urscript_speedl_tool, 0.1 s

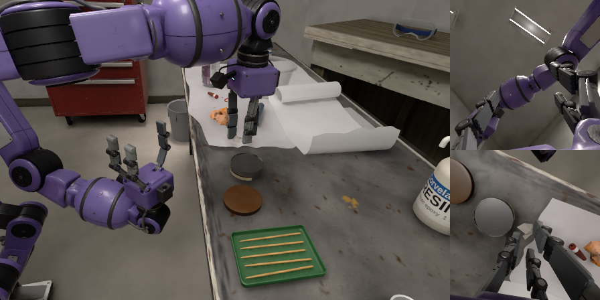R 65 328 556, 0 100 0, -34 0 94, 17. L -157 307 486, 0 -100 0, -57 0 -82, 94. Camera 1169, 3 56 83, 100 -5 0

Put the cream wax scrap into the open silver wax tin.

speedl(in_tool([-0.012, -0.189, 0.019, 0.01, 0.02, 0.46]), a=5) # right
rq_move(230) # right
speedl(in_tool([-0.001, 0.001, 0.000, 0.00, 0.00, 0.00]), a=5) # left
rq_move(68) # left
